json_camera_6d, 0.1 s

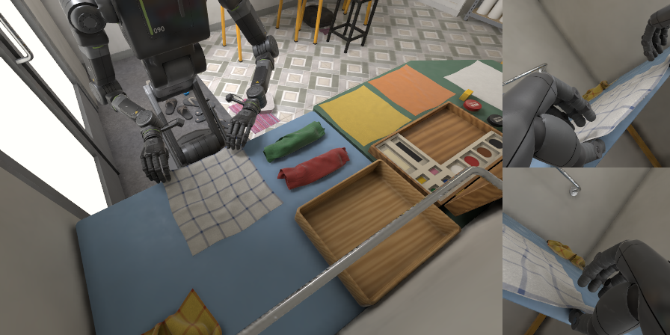R -270 30 777, 27 96 11, 20 6 -98, 29, tips 15 25 124, 21 67 125, 4 69 125, -13 66 122, -28 68 109. L -66 -78 847, -25 96 12, 24 -6 97, 24, tips 17 -26 125, 21 -65 126, 4 -66 126, -13 -64 122, -28 -66 109. Base. Camera 663, -2 -57 -82
{"right": {"position": [-0.270, 0.030, 0.777], "rotation": [0.941, -0.289, 0.176, 0.201, 0.059, -0.978], "gripper": 0.029, "thumb": [0.015, 0.025, 0.124], "index": [0.021, 0.067, 0.125], "middle": [0.004, 0.069, 0.125], "ring": [-0.013, 0.066, 0.122], "little": [-0.028, 0.068, 0.109]}, "left": {"position": [-0.066, -0.078, 0.847], "rotation": [-0.939, -0.270, 0.212, 0.236, -0.062, 0.970], "gripper": 0.024, "thumb": [0.017, -0.026, 0.125], "index": [0.021, -0.065, 0.126], "middle": [0.004, -0.066, 0.126], "ring": [-0.013, -0.064, 0.122], "little": [-0.028, -0.066, 0.109]}, "base": [0.000, 0.000, 0.000]}

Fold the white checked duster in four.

{"right": {"position": [-0.271, 0.030, 0.777], "rotation": [0.941, -0.289, 0.176, 0.200, 0.057, -0.978], "gripper": 0.011, "thumb": [0.016, 0.031, 0.123], "index": [0.021, 0.066, 0.125], "middle": [0.004, 0.067, 0.125], "ring": [-0.013, 0.064, 0.122], "little": [-0.028, 0.066, 0.109]}, "left": {"position": [-0.064, -0.078, 0.848], "rotation": [-0.939, -0.268, 0.213, 0.237, -0.059, 0.970], "gripper": 0.016, "thumb": [0.015, -0.030, 0.124], "index": [0.021, -0.061, 0.126], "middle": [0.004, -0.065, 0.125], "ring": [-0.013, -0.060, 0.122], "little": [-0.028, -0.062, 0.109]}, "base": [0.000, 0.000, 0.000]}
